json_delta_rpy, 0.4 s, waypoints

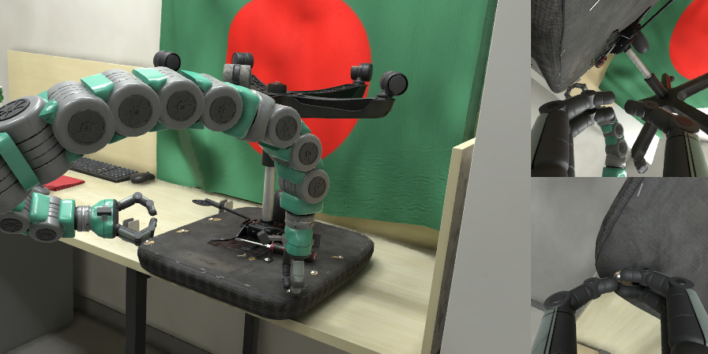R 654 -590 66, -1 0 -100, 89 46 0, 1, tips 0 -11 129, 12 9 131, -12 6 129. L 681 -235 152, 58 -82 1, 58 42 70, 11, tips 0 15 130, 12 -13 131, -12 -14 131. Camera -406 -931 591, 90 36 -25, 39 -92 7

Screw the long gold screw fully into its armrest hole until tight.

{"right": {"position": {"x": -5.2, "y": -1.5, "z": -0.1}, "rotation": {"roll": -0.5, "pitch": 0.0, "yaw": -56.2}, "grip": 0.00, "thumb": {"thumb_x": 0.0, "thumb_y": 1.5, "thumb_z": -1.9}, "index": {"index_x": 0.0, "index_y": -2.1, "index_z": -1.6}, "middle": {"middle_x": 0.0, "middle_y": 0.4, "middle_z": -0.3}}, "left": {"thumb": {"thumb_x": 0.0, "thumb_y": 0.1, "thumb_z": 0.0}, "index": {"index_x": 0.0, "index_y": -0.3, "index_z": 0.1}, "middle": {"middle_x": 0.0, "middle_y": -0.1, "middle_z": -0.1}}}
